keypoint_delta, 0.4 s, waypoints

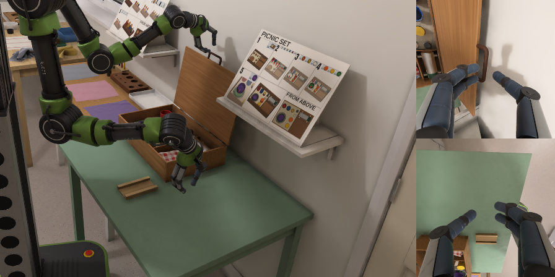R 4 795 1087, 0 100 0, -75 0 -67, 32, tips 0 -25 145, 12 24 147, -12 24 146. L 58 551 1796, 49 81 33, 66 -59 47, 24, tips 0 21 145, 12 -20 146, -12 -20 146. Base. Camera 1027, 4 49 87, 100 -9 0

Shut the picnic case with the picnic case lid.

R500500500503500503497500497t500499500i500500500m500500500 L523542515496502497502496501t500498501i500501501m500501501 B500500500
